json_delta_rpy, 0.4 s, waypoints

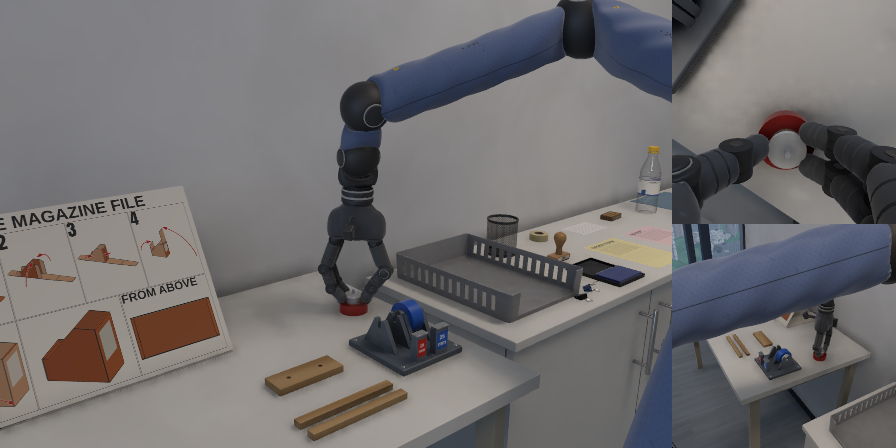R 800 -83 41, 2 2 -100, 83 56 3, 24, tips 0 -24 176, 15 22 178, -15 24 178. Camera -73 678 513, 74 -61 -28, -64 -77 -1

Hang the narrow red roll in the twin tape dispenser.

{"arm": {"position": {"x": -3.0, "y": 5.5, "z": 2.9}, "rotation": {"roll": -5.6, "pitch": -3.2, "yaw": 0.1}, "grip": 0.24, "thumb": {"thumb_x": 0.0, "thumb_y": -6.5, "thumb_z": 0.1}, "index": {"index_x": 0.0, "index_y": 8.3, "index_z": 0.2}, "middle": {"middle_x": 0.0, "middle_y": 7.3, "middle_z": 0.1}}}
